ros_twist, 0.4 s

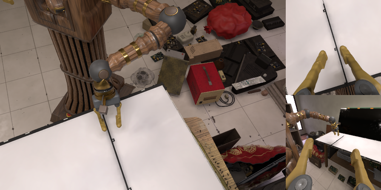R 332 -68 319, 21 98 -7, 95 -22 -22, 100. L 497 467 151, 39 32 -86, 66 -75 2, 36. Camera 837 701 1033, -49 -18 -86, -41 91 4

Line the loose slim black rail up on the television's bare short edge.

right_twist: {linear: {x: 0.000, y: 0.000, z: 0.000}, angular: {x: 0.00, y: 0.00, z: 0.00}}
right_gripper: {position: 0.100}
left_twist: {linear: {x: 0.031, y: 0.008, z: -0.055}, angular: {x: -0.02, y: 0.06, z: 0.07}}
left_gripper: {position: 0.033}
